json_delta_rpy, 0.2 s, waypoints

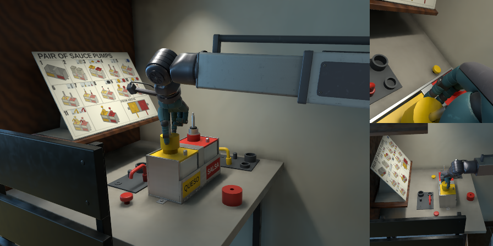R 761 -108 171, 1 1 -100, 26 -97 0, 45, tips 14 14 122, 24 73 123, 7 75 123, -9 30 73, -16 31 63. Base. Camera 385 603 388, 40 -89 -22, -91 -41 -3

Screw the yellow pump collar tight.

{"arm": {"position": {"x": -0.3, "y": 0.5, "z": 0.9}, "rotation": {"roll": -0.3, "pitch": 0.4, "yaw": -25.5}, "grip": 0.33, "thumb": {"thumb_x": 2.6, "thumb_y": 22.1, "thumb_z": -5.1}, "index": {"index_x": -1.9, "index_y": -14.1, "index_z": -2.8}, "middle": {"middle_x": -0.2, "middle_y": -13.4, "middle_z": -3.9}, "ring": {"ring_x": 0.0, "ring_y": -1.0, "ring_z": -4.0}, "little": {"little_x": 0.0, "little_y": -1.0, "little_z": -4.0}}, "base": {"forward": 0.1, "left": 0.0, "turn_left": 0.0}}
